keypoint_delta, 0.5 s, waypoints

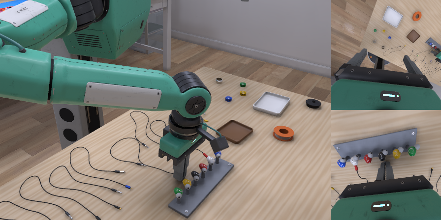R 35 504 555, -5 100 4, -61 0 -79, 4. L 233 189 957, 0 100 0, -31 0 -95, 110. Camera 525, 0 52 86, 100 0 0

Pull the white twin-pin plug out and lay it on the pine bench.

R493511504509500486515500493 L500500500500500500500501500
